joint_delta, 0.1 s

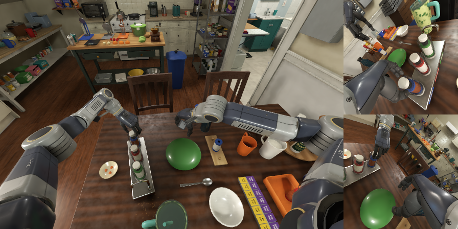R joints 44 82 -92 105 60 -59 38, 501 -88 288, 0 0 -100, 87 50 0, 56, tips 15 11 125, 24 82 126, 6 83 126, -10 40 66, -22 39 60. L joints 20 73 -81 24 109 -92 -113, 579 186 179, 0 0 -100, 41 91 0, 44, tips 15 -17 124, 23 -76 125, 6 -76 125, -10 -40 66, -21 -39 60. Torso joints 664. Base. Camera 116 -6 777, 70 -5 -71, -7 -100 0

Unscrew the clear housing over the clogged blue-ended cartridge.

R500500500500500500500499t500500500i500500500m500500500r500500500l500500500 L500500501498500501503485t500489500i500510500m501510500r500500500l500500500 B500500500
